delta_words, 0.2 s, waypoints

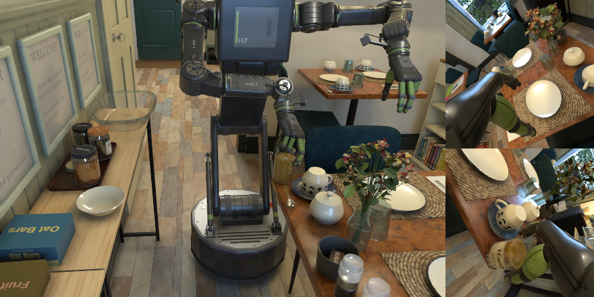R 224 526 992, -23 96 -13, 51 1 -86, 85, tips 15 -3 124, 23 99 126, 6 97 125, -10 41 66, -21 39 60. L 530 335 989, 0 100 -1, -9 1 100, 90, tips 15 6 124, 24 -99 125, 7 -100 126, -10 -40 66, -22 -39 59. Camera 1365, 1 45 89, 100 -2 0

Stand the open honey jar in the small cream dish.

R left 1 down 4 near 1 tipaway 0 close 4t500501500i500498500m500498500r500500499l500500500 L right 0 open 1t500500500i500500500m500500500r500500499l500500500
